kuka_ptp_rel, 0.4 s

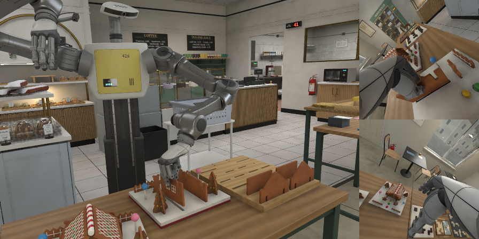R joints 86 70 -55 106 -104 87 -124, 603 -200 1323, 0 0 -100, 100 0 0, 104, tips 9 -10 133, 25 112 135, 7 113 135, -11 113 131. L joints 44 50 -67 103 63 -38 -11, 617 147 896, 9 0 -100, -37 93 -3, 0, tips 17 -39 134, 18 -58 135, 7 -49 68, -11 -47 60. Torso joints 861. Base. Camera 1492 -14 1298, -96 22 -19, 23 97 -4

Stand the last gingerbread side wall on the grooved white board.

L: PTP_REL {A1 -0.50, A2 -0.64, A3 -0.26, A4 -0.86, A5 -0.47, A6 0.53, A7 -0.34}
L: GRIP(0.4)
